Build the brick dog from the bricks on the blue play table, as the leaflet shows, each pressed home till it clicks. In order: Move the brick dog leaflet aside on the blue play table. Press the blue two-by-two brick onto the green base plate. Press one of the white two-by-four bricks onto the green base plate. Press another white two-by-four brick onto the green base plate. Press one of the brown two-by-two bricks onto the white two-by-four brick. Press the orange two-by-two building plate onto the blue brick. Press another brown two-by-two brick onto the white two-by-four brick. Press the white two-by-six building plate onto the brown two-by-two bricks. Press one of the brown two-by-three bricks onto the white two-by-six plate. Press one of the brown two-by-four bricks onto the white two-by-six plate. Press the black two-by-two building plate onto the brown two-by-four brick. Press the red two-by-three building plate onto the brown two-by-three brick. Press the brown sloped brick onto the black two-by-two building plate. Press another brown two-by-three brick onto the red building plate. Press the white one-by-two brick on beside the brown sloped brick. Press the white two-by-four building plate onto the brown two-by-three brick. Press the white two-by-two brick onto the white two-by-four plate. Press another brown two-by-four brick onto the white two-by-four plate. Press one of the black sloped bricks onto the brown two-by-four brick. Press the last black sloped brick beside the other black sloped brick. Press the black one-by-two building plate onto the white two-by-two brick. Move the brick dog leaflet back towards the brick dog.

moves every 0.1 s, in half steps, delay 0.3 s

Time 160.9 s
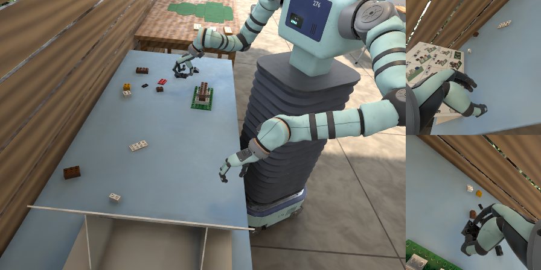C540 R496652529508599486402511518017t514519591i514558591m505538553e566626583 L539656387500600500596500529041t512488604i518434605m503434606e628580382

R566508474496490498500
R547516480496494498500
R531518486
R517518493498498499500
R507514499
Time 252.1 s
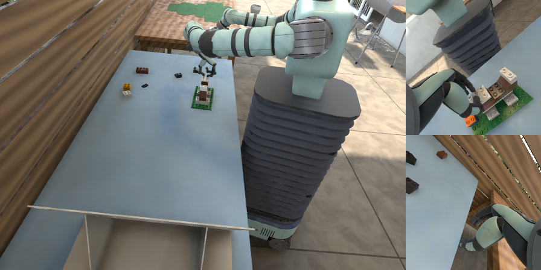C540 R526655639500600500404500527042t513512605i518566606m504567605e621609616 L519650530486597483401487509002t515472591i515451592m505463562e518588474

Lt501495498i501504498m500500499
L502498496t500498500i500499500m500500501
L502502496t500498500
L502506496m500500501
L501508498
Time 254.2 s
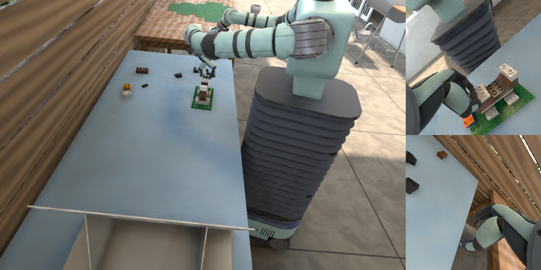C540 R526655639500600500404500527042t513512605i518566606m504567605e620609616 L519653531486597483401487509000t516466587i517457587m505463558e520591475

L499460473500492500500t499510502i498490502m500500502
L497458454500484500500t499511501i498487500m500500502
L495470445503476499500t499514500i498486499m500500502
L493484441504468497500t499510501
L492494443504462495500t499507500
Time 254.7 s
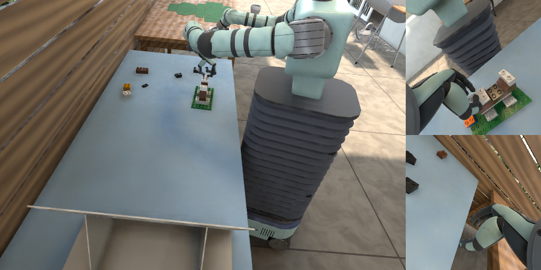C540 R526655639500600500404500527042t513512605i518566606m504567605e621609616 L518647527486597482401487504007t514475590i515446592m505464561e514587467

L492498447504462495500t500503500
L494500448504464497500
L495502449504462497500
L495504449504462497500
L494504448504464497500
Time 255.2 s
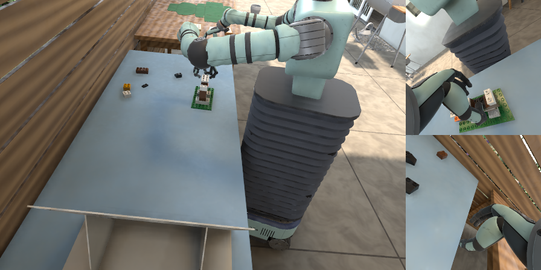C540 R526655639500600500404500527042t513512605i518566606m504567605e621609616 L516644512493598483404489473025t513487591i513434591m505464562e509588444

L494504448504464500500
L494504448504464500500
L494502448504464500500
L495504449504464500500
L495504449504462500500
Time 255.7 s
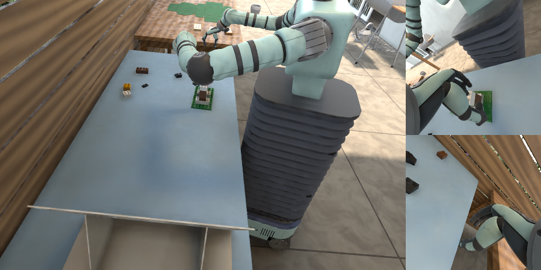C540 R526655639500600500404500527042t513512605i518566606m504567605e621609616 L515646499499599486420491441025t514487591i513434591m505464562e512590422

L495504449504462500500
L495504449504464500500
L494504448504464502500
L495504449504464502500
L495504449504464502500
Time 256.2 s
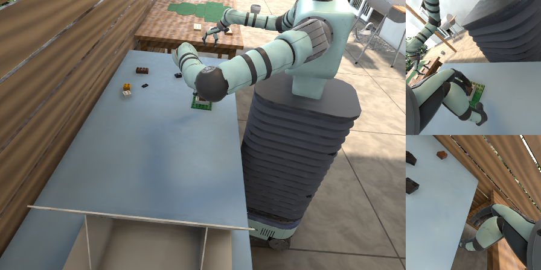C540 R526655639500600500404500527042t513512605i518566606m504567605e620609616 L514647485504599490446494416025t514487591i513434591m505464562e520589401

L495504451504464502500
L495502451505464503500
L495504449505464504500
L495504449503462504500
L496504452503462504500
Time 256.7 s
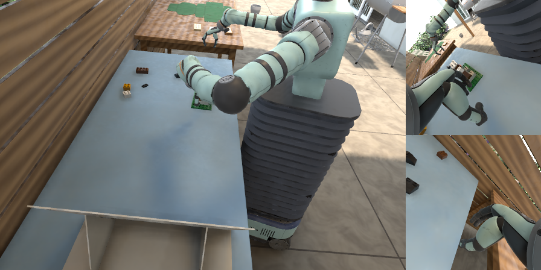C540 R526655639500600500404500527042t513512605i518566606m504567605e620609616 L512649472504600495478496402025t514487591i513434591m505464562e531584386

L496504452503464504500
L496504447503466504500
L495506445501468503500
L494510444501474503500
L495514446501482503500
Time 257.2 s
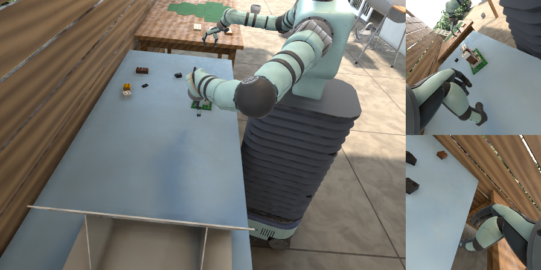C540 R526655639500600500404500527042t513512605i518566606m504567605e620609616 L511651458501600499513499401025t514487591i513434591m505464562e542576375

L498514462499490502500
L499512479
L500508491
hold
hold
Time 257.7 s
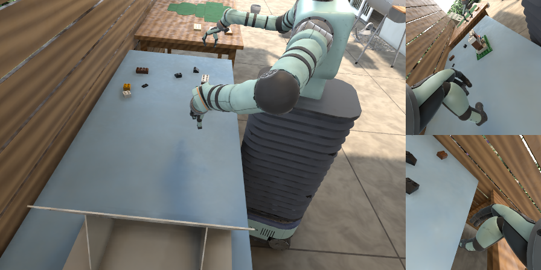C540 R526655639500600500404500527042t513512605i518566606m504567605e620609616 L509654446500600500531500405025t514487591i513434591m505464562e548571371

hold
hold
hold
L502496501
hold
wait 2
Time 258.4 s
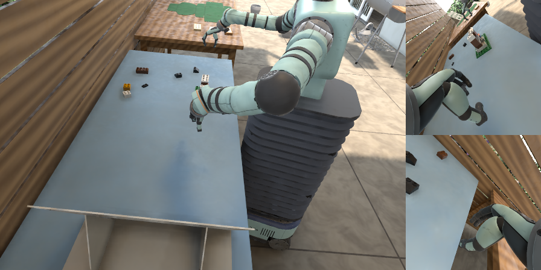C540 R526655639500600500404500527042t513512605i518566606m504567605e620609616 L509655445500600500531500405025t514487591i513434591m505464562e548571371

B500499502
B499496510
B498492522
B497488533
B497484544
B496481553
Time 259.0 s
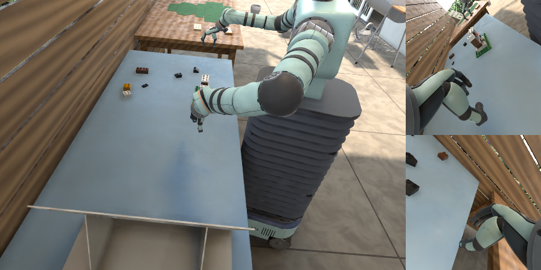C540 R522655637500600500403500524042t513512605i518566606m504567605e617609618 L511655443500600500534500406025t514487591i513434591m505464562e553571371

B496478562
B496475568
B495473573
B495472576
B495472577
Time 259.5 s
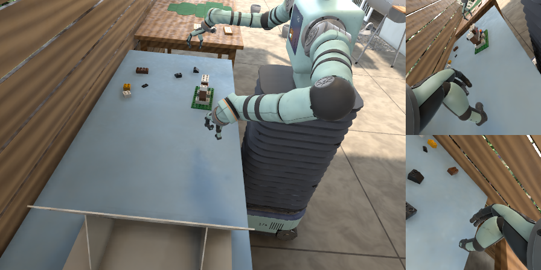C540 R498655625500600500400500503042t513512605i518566606m504567605e595609626 L529655433500600500553500415025t514487591i513434591m505464562e584571371

B495472577
B495473574
B496474570
B496477563
B496479556
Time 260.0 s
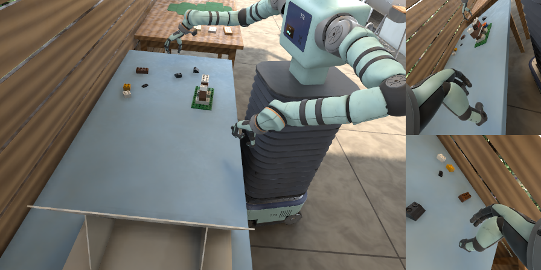C540 R471655600500600500403500474042t513512605i518566606m504567605e563609629 L555655425500600500575500434025t514487591i513434591m505464562e626571381

B497483547
B497487538
B498491526
B499494514
hold
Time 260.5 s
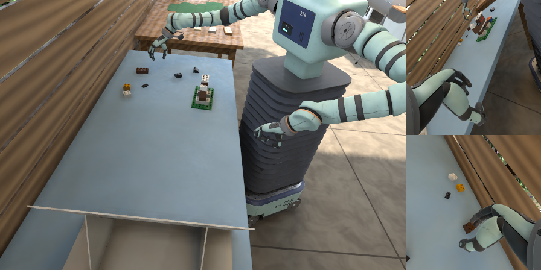C540 R456655579500600500411500455042t513512605i518566606m504567605e541609625 L574655425500600500587500451025t514487591i513434591m505464562e652571396

hold
hold
hold
hold
hold
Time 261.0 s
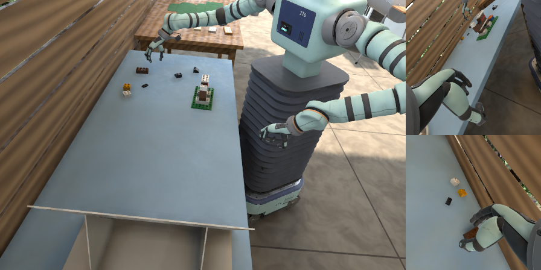C540 R455655576500600500412500453042t513512605i518566606m504567605e538609625 L576655425500600500588500453025t514487591i513434591m505464562e655571398

R502496501 L502496501
R502494501e497504501 Le498500499
Re496508505 L502496501e498500499
Re494512508 Le499500497
Re492514512 L500494500e498498499
Re491516514 Le498496499
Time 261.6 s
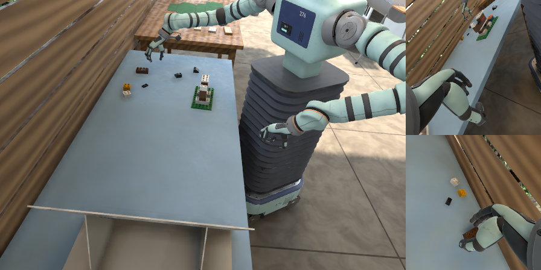C540 R455655577500600500412500453042t513512605i518566606m504567605e538610625 L576655425500600500588500453025t514487591i513434591m505464562e655571398

Re490518513 Le496496500
Re490518513 L502496501e495494502
Re490516513 Le494494504
Re490514511 L501498503e494494504
R502496501e492512507 Le493496506
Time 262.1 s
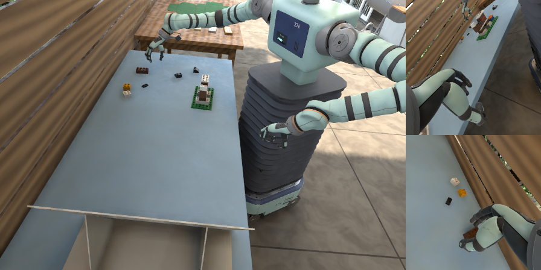C540 R455655577500600500412500453042t513512605i518566606m504567605e536614629 L576655424500600499588500453025t514487591i513434591m505464562e655570398

R502498501e493510506 L502498501e496496505
Re495508502 L503500499e496500503
R502498501
hold
hold
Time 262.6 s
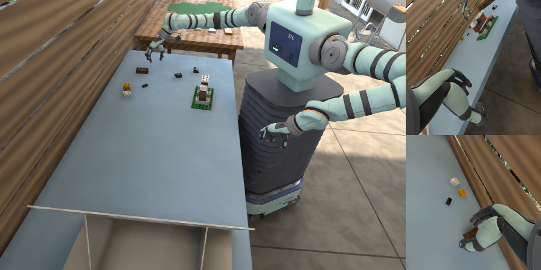C540 R455655576500600500412500453042t513512605i518566606m504567605e534617632 L576655424500600499588500453025t514487591i513434591m505464562e653568399

hold
hold
R496500489t500498500i500502500m500502500 L502498501
R489500477
R479502457
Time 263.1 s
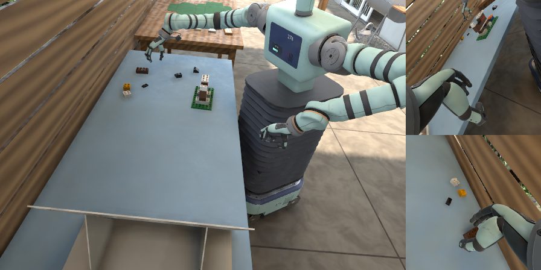C540 R455655576500600500412500453042t513512605i518566606m504567605e534617631 L576655424500600500588500453025t514487591i513434591m505464562e653568399

R470506437
R464508423
R459510414
R456510410
R457510409
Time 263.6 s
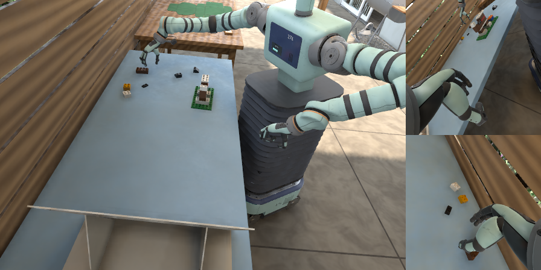C540 R448657563500600500412500453046t513510605i518568606m504568605e525621620 L576655425500600500588500453025t514487591i513434591m505464562e653568399

R459510410
R458510411
R459510414499498502500
R463512420
R469514434501500503500
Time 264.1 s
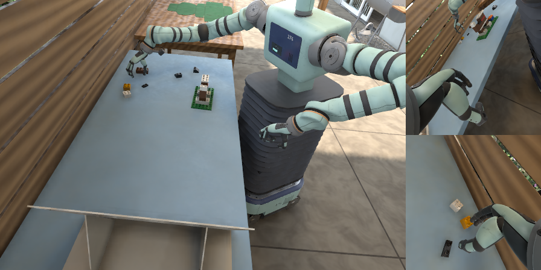C540 R436661538501600500412501453046t513510605i518568606m504568605e512625596 L576655424500600500588500453025t514487591i513434591m505464562e653568399

R478514449
R486514469
R493512486
R497506496
hold
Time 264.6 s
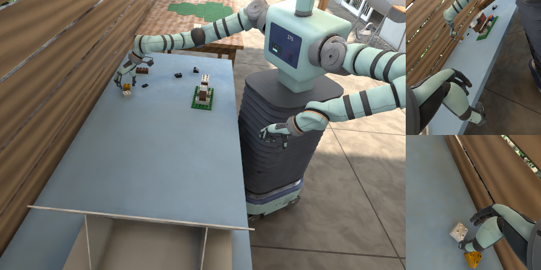C540 R428665521500600500412501452046t513510605i518568606m504568605e507623577 L576655424500600500588500453025t514487591i513434591m505464562e653568399

hold
hold
hold
R504504502
R504510502
R503516504
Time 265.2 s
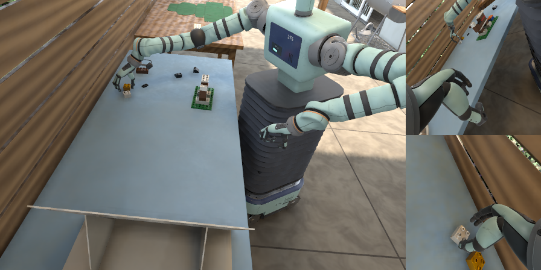C540 R428667520500600500412500452046t513510605i518568606m504568605e507623576 L576655424500600500588500453025t514487591i513434591m505464562e653568399

R503520504
R504518502
R502514501t500503500i500497500m500498500
R501510503t500506500i500495500m500495500
R503506504
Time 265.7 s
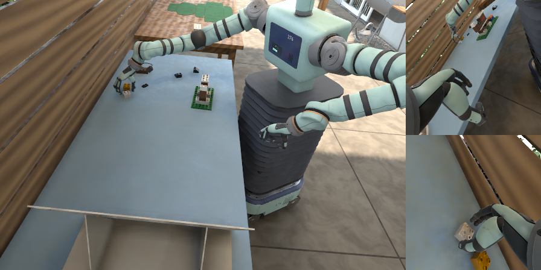C540 R428672521500600500412500452046t513510605i518568606m504568605e508624575 L576655424500600500588500453025t514487591i513434591m505464562e653568399

Rt500505500i500495500m500495500
Rt500504500i500494500m500496500
Rt500504500i500494500m500496500
Rt500504500i500494500m500496500
Rt500499500i500499500m500496500
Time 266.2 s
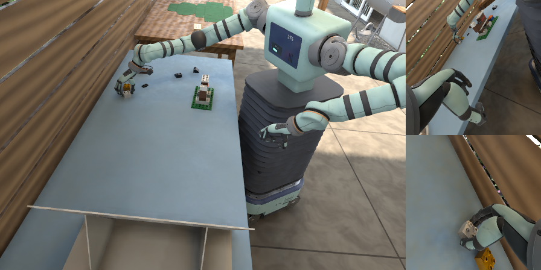C540 R428674521500600500412500452033t513516605i518562606m504562605e509625575 L576655424500600500588500453025t514487591i513434591m505464562e653568399

Rt500499500m500496501
R502496501t500506499i500495499m500499500
R502486501t501518496i500488497m500497499
R504474502t502527492i499483495m500495497
R518464504500496500500t503527491i499482494m500493497
R537462506500490500500i499481494m500491497
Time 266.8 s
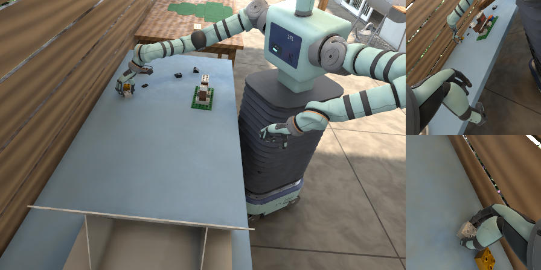C540 R428673521500600500412500452029t513517605i518558606m504558606e508625575 L576655424500600500588500453025t514487591i513434591m505464562e653568399

R561464511500482500500
R581468516499474497500
R590472516499468497500
R586474514501468498500
R574478511501474498500
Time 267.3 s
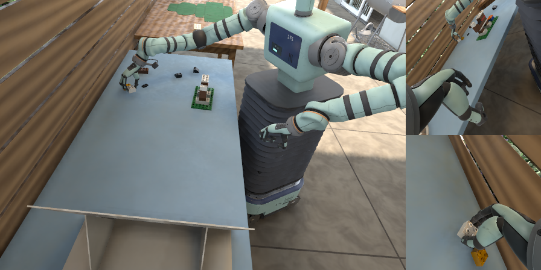C540 R438665522499600500417499444026t513519604i518557606m504558605e512627588 L576655424500600500588500453025t514487591i513434591m505464562e653568399

R562484510499482497500
R542488509499490497500
R526492506499494497500
R514496502
hold
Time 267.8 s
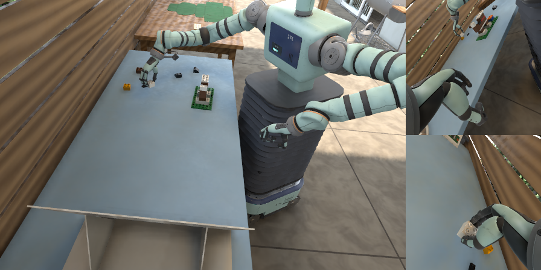C540 R458659526499600500432500427026t513519604i518557606m504558605e517628601 L576655424500600500588500453025t514487591i513434591m505464562e653568399

hold
hold
L502498501
R502500501e503498495 L502500501e500510496
Re508492493 Le502512492
Re511486490 Le503514493
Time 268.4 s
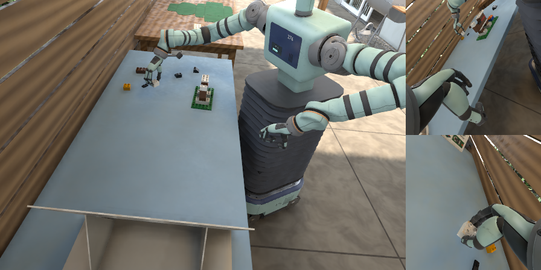C540 R460659526500600500433500426026t513519604i518557606m504558605e517628602 L576655424500600500588500453025t514487591i513434591m505464562e653568399

Re514480489 Le504516491
Re515476487 Le503516493
Re516474485 Le503514495
Re516474485 Le502512496
R501498503e516474485 Le501508498
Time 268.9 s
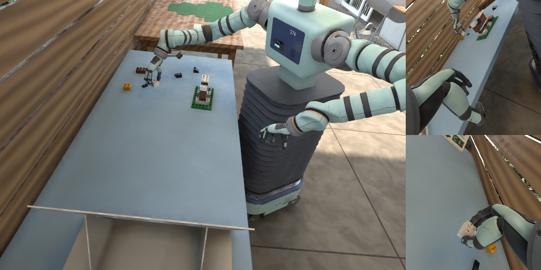C540 R460659526500600500433500426026t513519604i518557606m504558605e520624601 L576655424500600500588500453025t514487591i513434591m505464562e655570398

Re513476486 Le500506500
Re510478487 L501496503e499504502
R502496501e507482490 Le499502502
Re503488493 L502496501
hold
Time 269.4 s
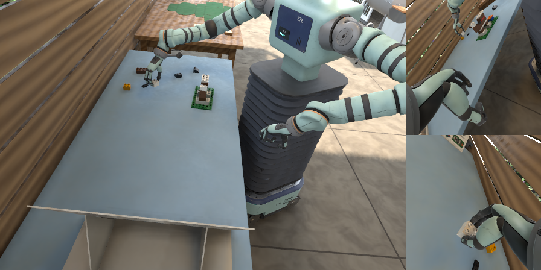C540 R460659526501600500433500426026t513519604i518557606m504558605e524617598 L576655424500600500588500453025t514487591i513434591m505464562e655572398

hold
hold
hold
hold
R504484502
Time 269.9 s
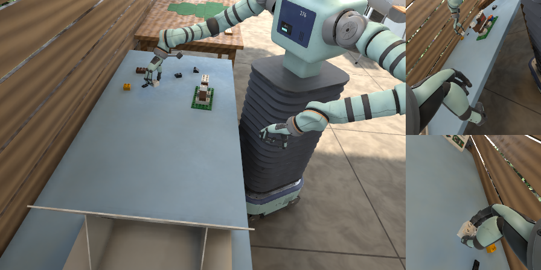C540 R460659526500600500433500426026t513519604i518557606m504558605e525615597 L576655424500600500588500453025t514487591i513434591m505464562e655572398

R510472502
R529462505500494500500
R549454508500486500500
R570456511500478500500
R583466515500472500500
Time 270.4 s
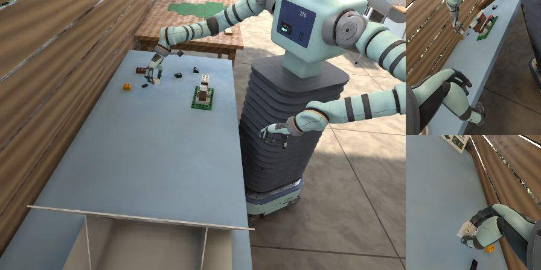C540 R463654526500600500434500424026t513519604i518557606m504558605e525614600 L576655424500600500588500453025t514487591i513434591m505464562e655571398

R591474514500468500500
R593480513499468497500
R592482515499468497500
R592484515501468498500
R593484513501468498500e525490536
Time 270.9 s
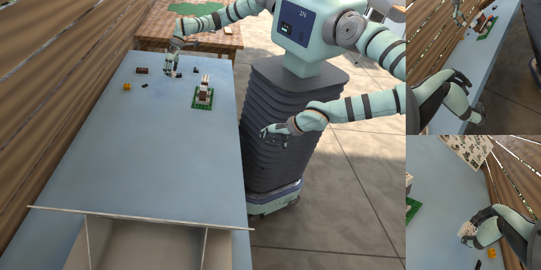C540 R487646531499600500458500409026t513519604i518557606m504558605e531611614 L576655425500600500588500453025t514487591i513434591m505464562e655571398

R592484515499468497500e524490534
R588486515499470497500e520488532
R578492513501476498500e518490526
R562500510501486498500e520498518
R545508508501494498500
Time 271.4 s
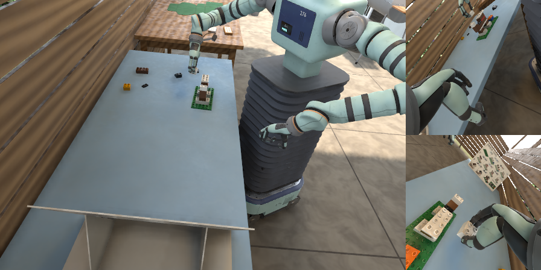C540 R509643534499600500483500402026t513519604i518557606m504558605e537608625 L576655425500600500588500453025t514487591i513434591m505464562e655572398

R526514506
R510514502
R502508501
hold
R502498501
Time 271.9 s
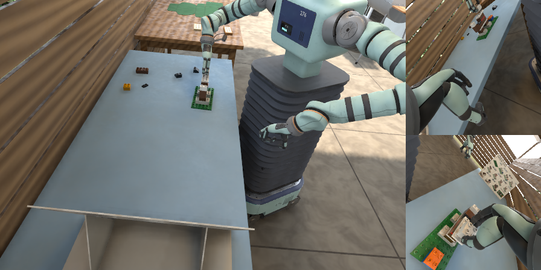C540 R519645536499600500489500401026t513519604i518557606m504558605e542609628 L576655425500600500588500453025t514487591i513434591m505464562e655572398

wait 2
R502498501
R502500501
R504500502
R504502502
R502504501
R501504503
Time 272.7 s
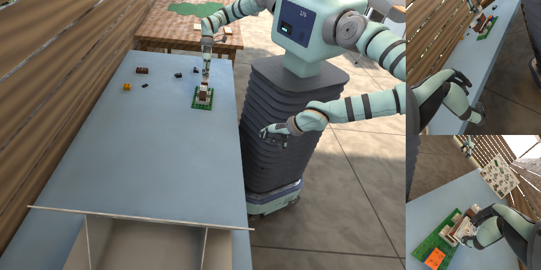C540 R519646536500600500489500401026t513519604i518557606m504558605e542609628 L576655424500600500588500453025t514487591i513434591m505464562e655571398

R501502503
hold
hold
R499498502
R499496502
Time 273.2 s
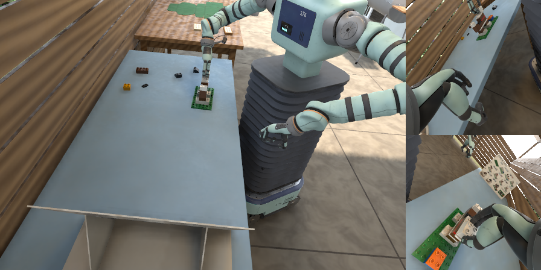C540 R519647536500600500489500401026t513519604i518557606m504558605e543610628 L576655424500600500588500453025t514487591i513434591m505464562e655572398

hold
R501496503
R501498503
R501502503
hold
hold
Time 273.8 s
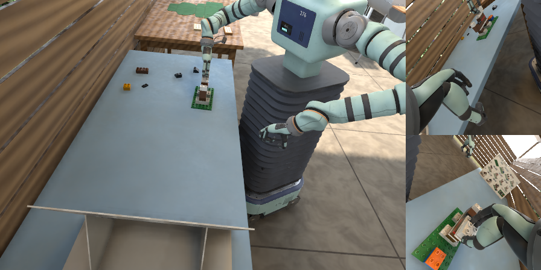C540 R519647536500600500489500401026t513519604i518557606m504558605e543610628 L576655424500600500588500453025t514487591i513434591m505464562e655571398

hold
R502504501t503528490i499479492m500490496
R502508501t503529490i499478492
R501512503
R499514502
R499514502
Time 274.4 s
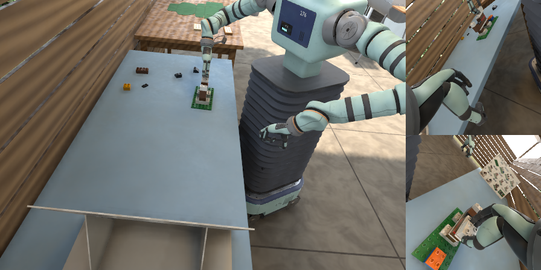C540 R519648536499600500489500401026t513519604i517557605m504558605e543610628 L576655424500600500588500453025t514487591i513434591m505464562e655572398

R501516503
hold
hold
R499506502
R501498503t502524493i500485495m500494498
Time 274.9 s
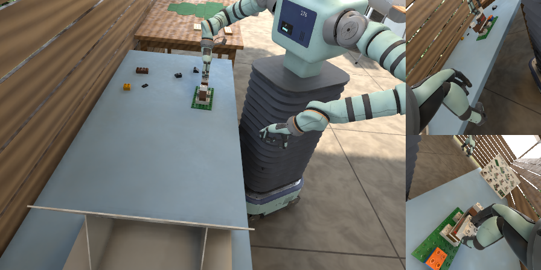C540 R519649536499600500489500401026t512519604i517556605m503557604e543611628 L576655424500600500588500453025t514487591i513434591m505464562e655572398

R501498503t501508499i500495499m500498500
Rt500499500i500501500m500500499
Rt500499500m500501500
Rt500498500i500502500m500502500
Rt500498500i500502500m500502500
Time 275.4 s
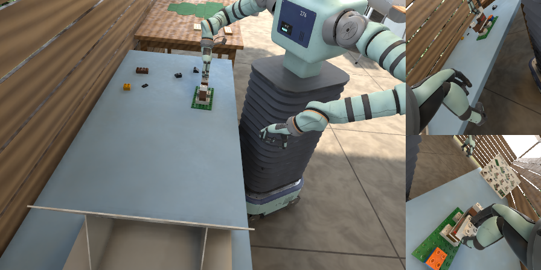C540 R519648536500600500489500401027t512518605i517557605m503558605e543610628 L576655424500600500588500453025t514487591i513434591m505464562e655572398

Rt500495500i500506500m500506500
Rt500495500i500509500m500508501
Ri500509500m500506501
Rt500499500i501507500m500502501
R502496501i501502500
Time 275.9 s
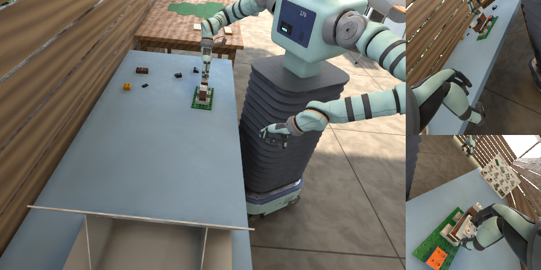C540 R519648536500600500489500401038t512513605i517563606m503564605e543610628 L576655424500600500588500453025t514487591i513434591m505464562e655571398

R502484501i500499500
R499470502i500497500
R490458506500502500500e487480505
R477454516500506500500t501497500i500502500m500503500
R456468528498514499500t501492500i500508500m500509500
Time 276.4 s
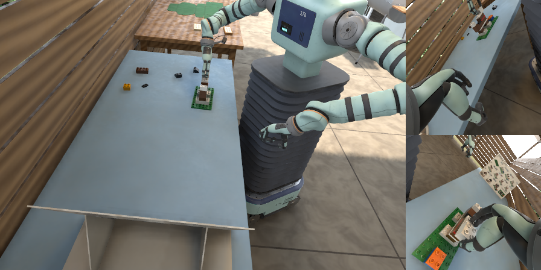C540 R519645536499600500489500401043t512512605i518568606m503566605e542608628 L576655424500600500588500453025t514487591i513434591m505464562e655571398

R435488538498524499500t500486500i500514500m500514500
R431504542500532500500t500484500i500513500m500516500
R434514542502536501500i500511500
R435518538502536501500e513514502
R438520537499538502500e512518499
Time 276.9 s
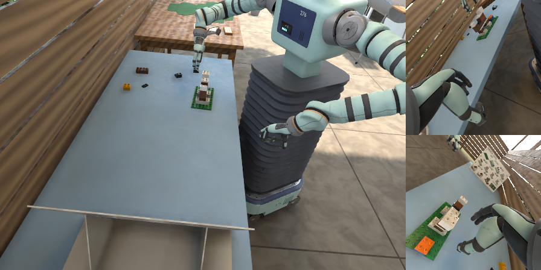C540 R505640544500600500472500404067t513500605i518579606m503579606e541602632 L576655425500600500588500453025t514487591i513434591m505464562e655571398

R437520539499538502500e508516497
R437520539501538503500
R437520539502538501500
R438520537500538500500
R436520536501538503500
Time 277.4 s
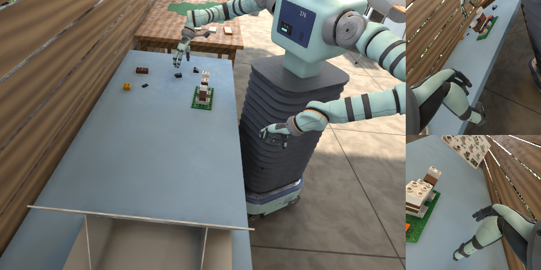C540 R487645554500600500441500420079t513494605i518585606m503585606e543605632 L576655425500600500588500453025t514487591i513434591m505464562e655571398

R436520536501538503500
R437520539501538503500
R438520537501538503500
R438520537501538503500
R436518536501538503500
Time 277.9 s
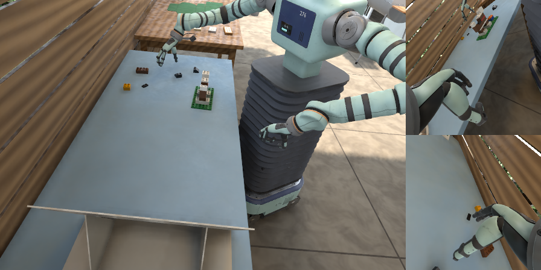C540 R469652564500600500416500445079t513494605i518585606m503585606e541609628 L576655425500600500588500453025t514487591i513434591m505464562e655571398

R436518536502538501500
R438520537502538501500
R435522538501536503500
R435524540501534503500
R442524534501524503500
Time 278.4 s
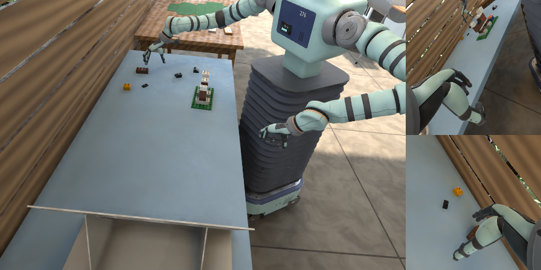C540 R451657573501600500402501478079t513494605i518585606m503585606e536612619 L576655425500600500588500453025t514487591i513434591m505464562e655571398

R451524528501514503500
R469520518
R485516508502502501500
R495508502
hold
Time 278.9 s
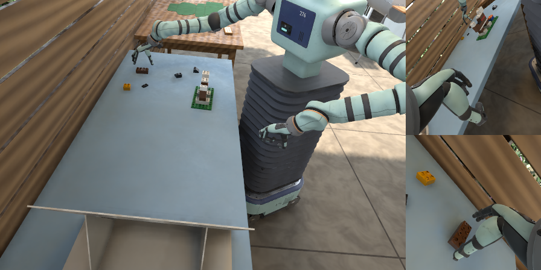C540 R436664582500600499400500497079t513494605i518585606m503585606e528612609 L576655425500600500588500453025t514487591i513434591m505464562e655571398

hold
hold
hold
R502504501
R502512501
R502518501
